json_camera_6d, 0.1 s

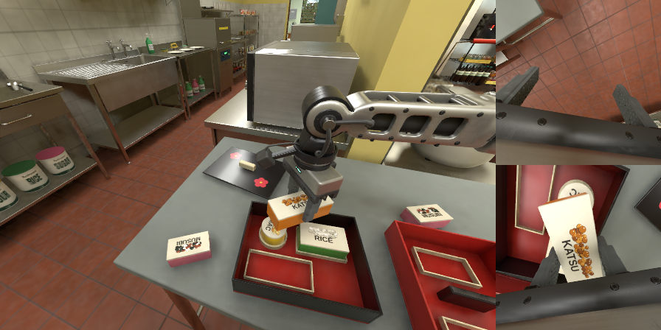R 112 86 401, 0 78 63, -34 -59 74, 52. L -450 23 260, 0 79 62, -85 32 -41, 110. Base. Camera 430, 0 -78 -62
{"right": {"position": [0.112, 0.086, 0.401], "rotation": [-0.942, 0.212, -0.260, -0.336, -0.588, 0.736], "gripper": 0.052}, "left": {"position": [-0.450, 0.023, 0.260], "rotation": [0.519, 0.530, -0.671, -0.855, 0.320, -0.408], "gripper": 0.110}, "base": [0.000, 0.000, 0.000]}

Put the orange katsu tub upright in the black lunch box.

{"right": {"position": [0.089, 0.117, 0.368], "rotation": [-0.998, 0.037, -0.052, -0.064, -0.620, 0.782], "gripper": 0.048}, "left": {"position": [-0.450, 0.023, 0.260], "rotation": [0.519, 0.530, -0.671, -0.855, 0.320, -0.408], "gripper": 0.110}, "base": [0.000, 0.000, 0.000]}
